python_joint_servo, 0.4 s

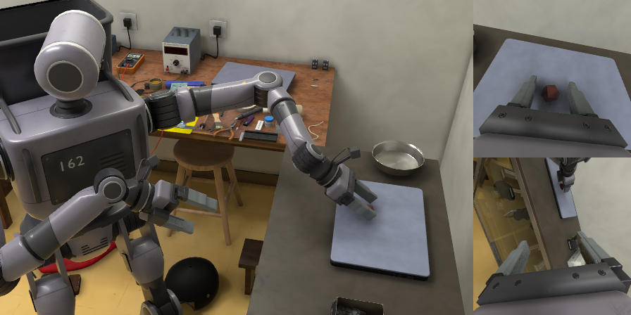R joints 75 10 -61 103 -120 63 -51, 447 131 149, 36 78 -51, 48 32 82, 94. L joints 111 74 -120 95 -141 61 82, 545 575 45, 60 56 -57, 68 -73 0, 60. Torso joints 356. Camera 1239 -305 943, -68 46 -58, 55 83 1
right.servo_j([1.315, 0.173, -1.063, 1.795, -2.096, 1.091, -0.895])
right.gripper.move(0.094)
left.servo_j([1.934, 1.298, -2.087, 1.663, -2.462, 1.069, 1.435])
left.gripper.move(0.060)
torso.move(0.356)

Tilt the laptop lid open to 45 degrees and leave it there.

right.servo_j([1.315, 0.172, -1.063, 1.792, -2.096, 1.091, -0.897])
left.servo_j([1.966, 1.278, -2.040, 1.590, -2.393, 1.082, 1.331])
left.gripper.move(0.094)
